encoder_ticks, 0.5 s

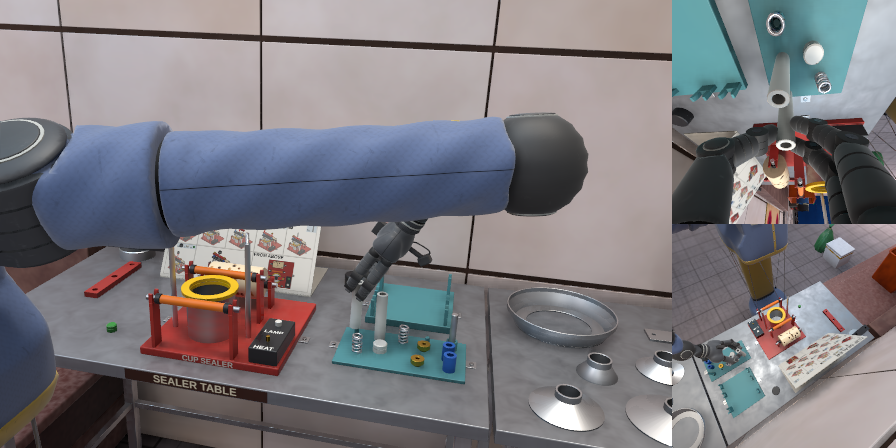R joints 113 76 -122 100 -62 28 -52, 689 -516 130, 9 49 -86, -98 17 0, 12, tips 0 -18 176, 15 17 178, -15 16 178. Torso joints 612. Base. Camera -452 -700 659, 93 20 -32, 22 -97 4
3334,2912,666,3188,1343,2367,1458,12,0,-18,176,15,17,178,-15,16,178,612,0,0,2048

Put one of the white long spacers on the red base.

3428,2901,702,3280,1253,2383,1531,0,0,-5,171,15,6,174,-15,6,174,611,0,0,2048
